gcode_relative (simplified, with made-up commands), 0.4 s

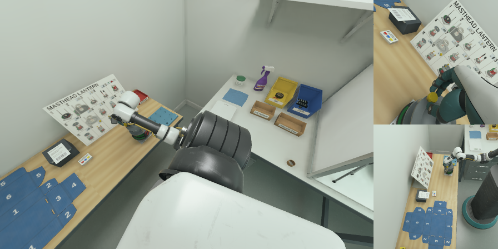R 504 -341 970, -1 -1 -100, 100 4 -1, 18, tips 16 30 124, 23 64 125, 6 63 125, -10 40 64, -21 39 58. Base. Head -69 54. Camera 17 -73 1553, 22 -55 -81, -93 -37 0

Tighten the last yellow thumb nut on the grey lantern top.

G91 G1 X1.2 Y1.3 Z-0.1 A0.1 B0.1 C45.7 S23.8
M100 (thumb) -1.0 -4.5 1.0
M100 (index) 0.7 2.6 0.8
M100 (middle) 0.1 2.8 0.5
M100 (ring) 0.1 0.2 1.3
